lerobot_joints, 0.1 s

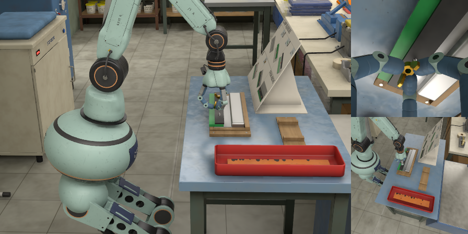R joints 2 1 127 0 40 -2, 333 -11 60, 0 0 -100, 100 -1 0, 9, tips 0 -15 132, 11 7 132, -9 5 131. Torso joints 149. Base. Camera 305 -1723 758, -6 92 -39, 100 6 -2
{"j1.pos": 1.8, "j2.pos": 1.2, "j3.pos": 127.4, "j4.pos": 0.4, "j5.pos": 39.9, "j6.pos": -1.7, "grip.pos": 7, "thumb_x.pos": 0.0, "thumb_y.pos": -15.4, "thumb_z.pos": 131.9, "index_x.pos": 10.8, "index_y.pos": 6.8, "index_z.pos": 131.7, "middle_x.pos": -8.5, "middle_y.pos": 5.2, "middle_z.pos": 131.1, "t1.pos": 148.6, "forward.pos": 0.0, "left.pos": 0.0, "turn_left.pos": 0.0}

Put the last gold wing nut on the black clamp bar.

{"j1.pos": 1.8, "j2.pos": 2.7, "j3.pos": 125.0, "j4.pos": 0.4, "j5.pos": 40.7, "j6.pos": -2.0, "grip.pos": 0, "thumb_x.pos": 0.0, "thumb_y.pos": -13.3, "thumb_z.pos": 130.7, "index_x.pos": 6.9, "index_y.pos": 4.0, "index_z.pos": 129.0, "middle_x.pos": -7.3, "middle_y.pos": 4.2, "middle_z.pos": 129.8, "t1.pos": 148.6, "forward.pos": 0.0, "left.pos": 0.0, "turn_left.pos": 0.0}
